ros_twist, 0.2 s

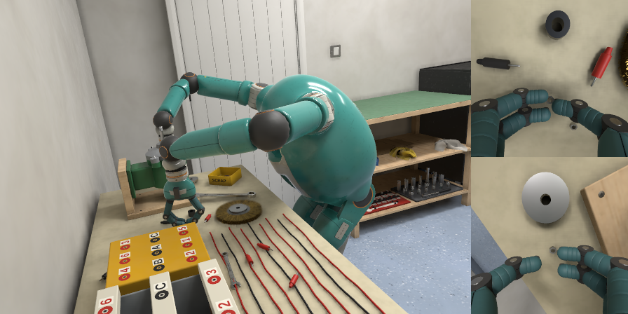R 516 -153 828, -1 0 -100, 39 92 -1, 18, tips 0 -18 130, 12 17 130, -12 17 130. L 526 252 814, 0 0 -100, -95 31 0, 2, tips 0 11 130, 12 -10 131, -12 -6 129. Base. Camera 577 1176 1282, -23 -93 -29, -96 27 -12

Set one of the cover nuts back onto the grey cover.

right_twist: {linear: {x: 0.000, y: 0.000, z: 0.000}, angular: {x: 0.00, y: 0.00, z: 0.00}}
right_gripper: {position: 0.018}
right_thumb: {thumb_x: 0.000, thumb_y: 0.000, thumb_z: 0.000}
right_index: {index_x: 0.000, index_y: 0.000, index_z: 0.000}
right_middle: {middle_x: 0.000, middle_y: 0.000, middle_z: 0.000}
left_twist: {linear: {x: 0.002, y: -0.003, z: 0.038}, angular: {x: 0.00, y: 0.00, z: 0.20}}
left_gripper: {position: 0.000}
left_thumb: {thumb_x: 0.000, thumb_y: 0.000, thumb_z: 0.000}
left_index: {index_x: 0.000, index_y: 0.000, index_z: 0.000}
left_middle: {middle_x: 0.000, middle_y: 0.000, middle_z: 0.000}
cmd_vel: {linear: {x: 0.000, y: 0.000}, angular: {z: 0.00}}
